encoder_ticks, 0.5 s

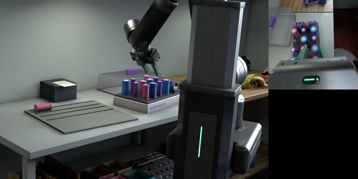R joints -82 31 115 -54 52 137, 294 347 161, 63 -13 -77, -23 -97 -2, 41. Torso joints 417. Base. Camera -1404 -274 514, 90 37 -23, 39 -92 6
1120,2405,3352,1432,2639,3607,41,417,0,0,2048

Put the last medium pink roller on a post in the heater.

980,2472,3220,1487,2781,3612,40,417,0,0,2048
